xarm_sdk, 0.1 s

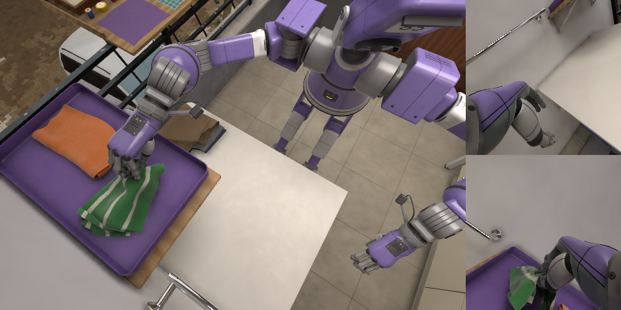R 688 -265 1238, 53 2 -85, 85 3 53, 0, tips 15 32 125, 24 44 124, 4 47 125, -12 47 122. L 475 321 962, 13 -5 -99, -93 34 -14, 53, tips 15 -13 124, 21 -80 125, 4 -80 126, -13 -81 121. Base. Camera 705 20 1739, -33 -23 -92, -56 83 -1
right.set_servo_cartesian([687.5, -265.3, 1238.5, 148.2, -0.1, 91.8])
right.set_gripper_position(0)
right.move_thumb(14.7, 32.2, 125.1)
right.move_index(24.3, 44.2, 123.6)
right.move_middle(3.8, 46.9, 125.4)
right.move_ring(-12.3, 46.8, 121.5)
left.set_servo_cartesian([474.8, 321.1, 962.4, -172.1, 0.0, -110.1])
left.set_gripper_position(467)
left.move_thumb(14.9, -12.7, 124.3)
left.move_index(21.1, -80.4, 125.1)
left.move_middle(3.9, -80.5, 125.6)
left.move_ring(-12.8, -80.7, 121.3)
base.move(0.0, 0.0, 0.0)

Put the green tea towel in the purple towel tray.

right.set_servo_cartesian([676.1, -264.9, 1225.8, 152.9, 0.1, 91.8])
right.move_thumb(17.6, 59.6, 114.2)
right.move_index(19.1, 35.0, 118.9)
right.move_middle(4.3, 41.3, 121.4)
right.move_ring(-12.3, 47.4, 121.2)
left.set_servo_cartesian([475.0, 321.0, 962.2, -172.1, 0.0, -110.1])
left.move_thumb(15.3, -12.6, 124.1)
left.move_middle(3.9, -80.6, 125.6)
left.move_ring(-12.9, -79.9, 121.5)
